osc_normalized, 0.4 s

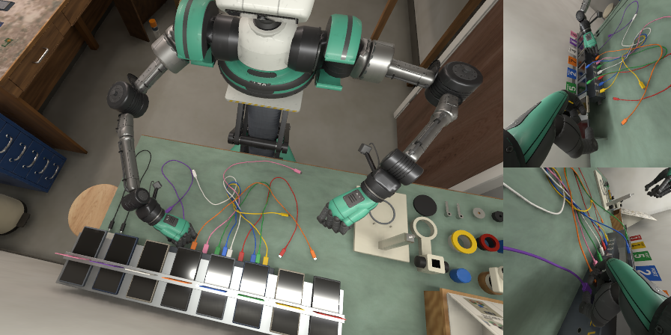R 595 -165 37, 50 7 -86, -12 99 1, 4, tips 17 33 106, 19 60 107, 6 45 63, -10 43 56, -22 42 51. L 482 281 231, 33 15 -93, -42 91 0, 14, tips 17 -26 106, 17 -68 108, 6 -44 75, -10 -40 66, -21 -39 60. Base. Camera 672 90 909, -41 -9 -91, -20 98 0

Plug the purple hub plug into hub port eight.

[0.020, -0.003, 0.000, 0.000, -0.002, -0.019, 1.00, 0.000, 0.000, 0.000, 0.000, 0.000, 0.000, 0.000, 0.000, -0.007, 0.000, 0.000, 0.000, 0.000, 0.000, 0.000, 0.000, 0.000, 0.000, 0.000, 0.000, 0.000, 0.69, 0.000, 0.000, 0.000, 0.000, 0.000, 0.000, 0.000, 0.000, 0.000, 0.000, 0.000, 0.000, 0.000, 0.000, 0.000, 0.000, 0.000, 0.000]
